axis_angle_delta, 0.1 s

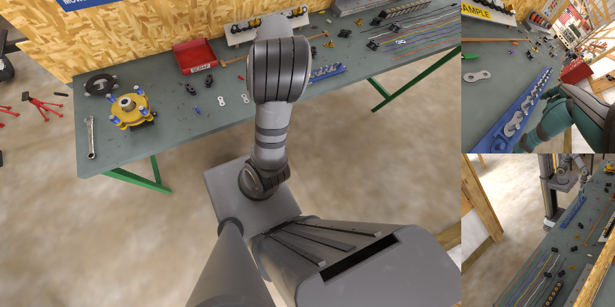R 420 -258 91, 0 0 -100, 1 -100 0, 60, tips 13 -10 103, 13 89 104, 5 36 66. Base. Camera -9 137 579, 34 -14 -93, -37 -93 0

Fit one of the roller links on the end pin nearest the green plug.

gripper: 6.1; thumb: 0.0 0.0 0.0; index: 0.0 0.0 0.0; middle: 0.0 0.1 -0.4
